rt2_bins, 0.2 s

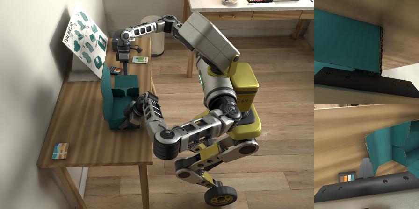R 470 -248 50, 1 38 -92, 0 92 38, 0. L 480 95 27, 63 -1 -77, 0 100 -1, 14. Base. Camera 357 860 985, -4 -68 -73, -100 6 0

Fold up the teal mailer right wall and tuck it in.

0 128 141 122 121 128 129 254 128 128 128 128 128 128 223 128 128 128
